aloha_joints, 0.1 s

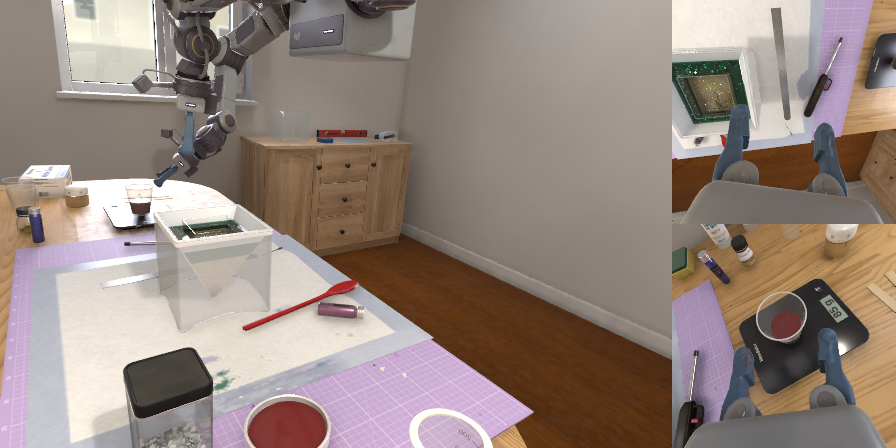R joints 48 56 54 88 -36 41 99, 364 -354 879, 74 -15 -65, -20 -98 0, 72. L joints 83 19 84 100 75 12 157, 355 52 1041, 8 -13 -99, -21 -97 11, 72. Torso joints 757. Base. Camera 499 898 1166, -47 -82 -31, -88 47 7
[1.441, 0.338, 1.472, 1.752, 1.310, 0.208, 2.747, 1.00, 0.844, 0.975, 0.936, 1.530, -0.626, 0.716, 1.726, 1.00, 0.757, 0.000, 0.000, 0.000]

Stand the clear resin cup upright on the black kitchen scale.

[1.442, 0.337, 1.472, 1.751, 1.310, 0.208, 2.748, 1.00, 0.895, 1.102, 0.950, 1.733, -0.652, 0.752, 1.601, 1.00, 0.757, 0.000, 0.000, 0.000]
